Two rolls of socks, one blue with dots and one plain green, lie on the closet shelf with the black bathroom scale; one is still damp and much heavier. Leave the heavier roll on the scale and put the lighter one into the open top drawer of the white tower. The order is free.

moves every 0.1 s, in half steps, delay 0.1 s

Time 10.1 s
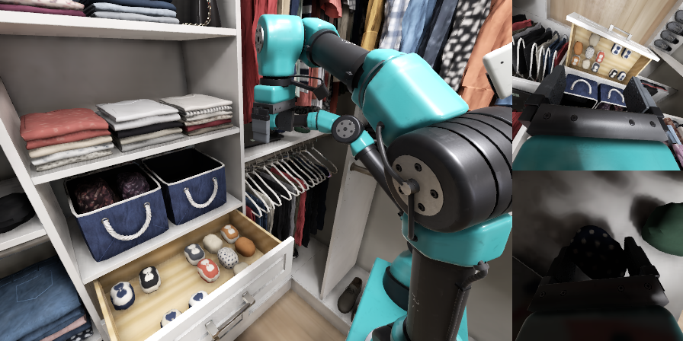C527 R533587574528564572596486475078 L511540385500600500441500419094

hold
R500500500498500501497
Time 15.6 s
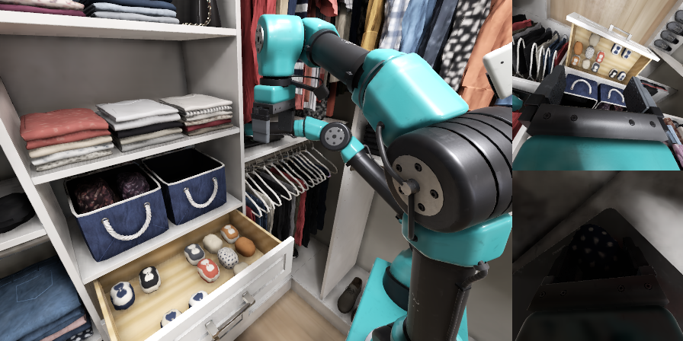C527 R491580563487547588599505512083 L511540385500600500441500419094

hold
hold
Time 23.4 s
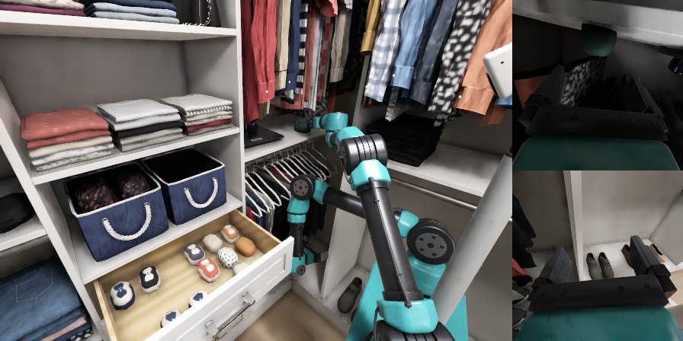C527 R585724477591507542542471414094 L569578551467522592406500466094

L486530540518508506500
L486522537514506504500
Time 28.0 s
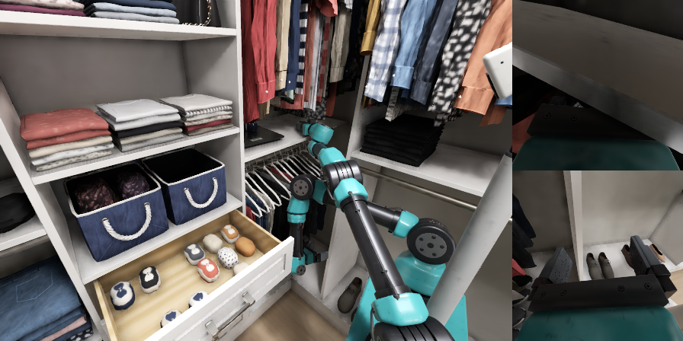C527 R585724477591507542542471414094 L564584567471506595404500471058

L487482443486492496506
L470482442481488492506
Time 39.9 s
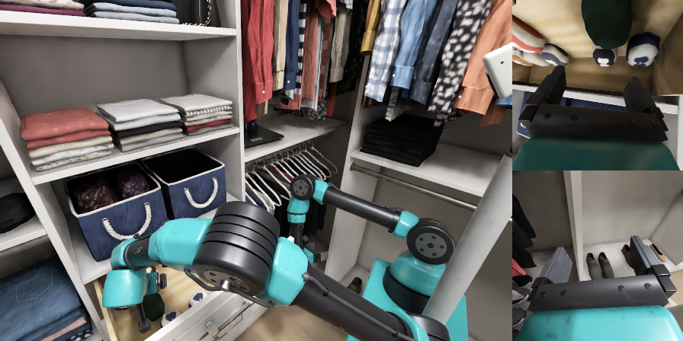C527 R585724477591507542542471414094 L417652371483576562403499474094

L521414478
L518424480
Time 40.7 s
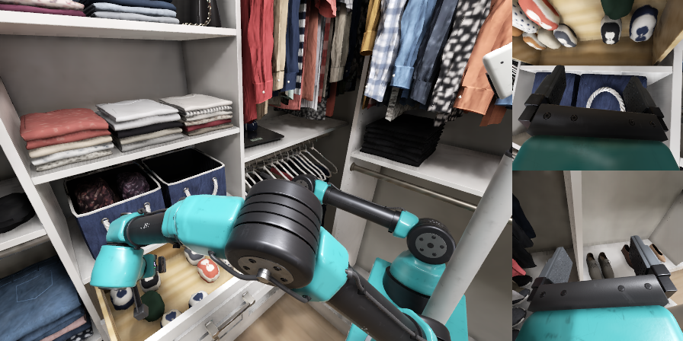C527 R585724477591507542542471414094 L421633367483576562403500474094

hold
hold
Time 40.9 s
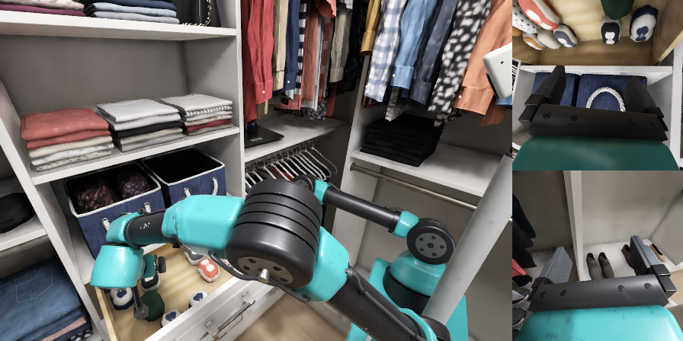C527 R585724477591507542542471414094 L421633367483576562403500474094

hold
hold
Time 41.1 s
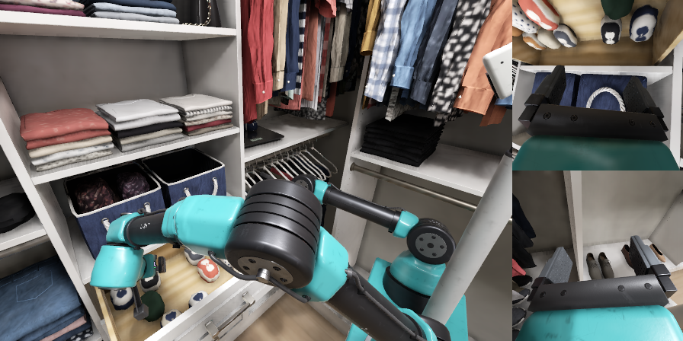C527 R585724477591507542542471414094 L421633367483576562403500474094

hold
hold
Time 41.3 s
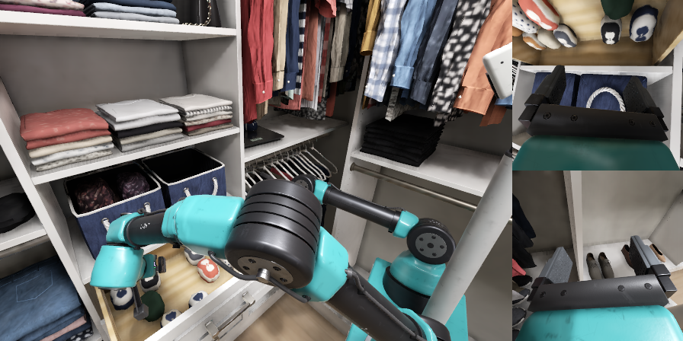C527 R585724477591507542542471414094 L421633367483576562403500474094

done
